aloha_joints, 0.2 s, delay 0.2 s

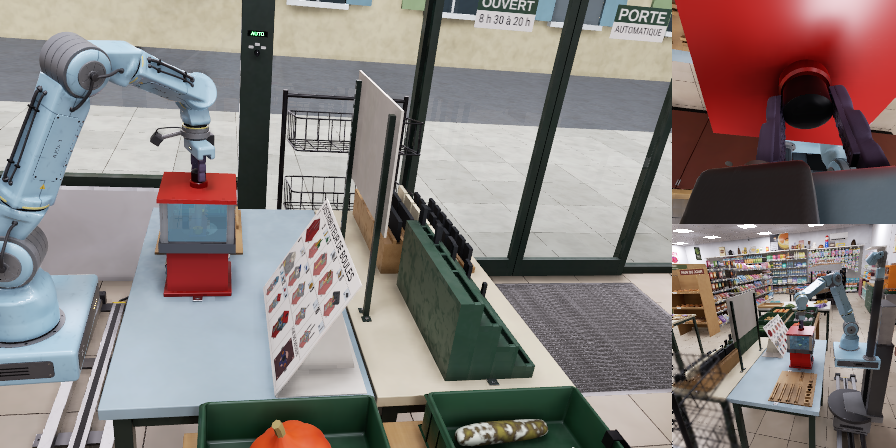R joints 1 18 45 102 -36 78 6, 426 250 1105, 0 0 -100, 33 -94 0, 35. Torso joints 504. Base. Camera 422 -1161 1625, 23 88 -42, 97 -22 9
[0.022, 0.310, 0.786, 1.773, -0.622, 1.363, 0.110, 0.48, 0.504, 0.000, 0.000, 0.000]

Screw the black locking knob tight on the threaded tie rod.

[-0.103, 0.306, 0.605, 1.737, -0.573, 1.364, 0.900, 0.01, 0.504, 0.000, 0.000, 0.000]
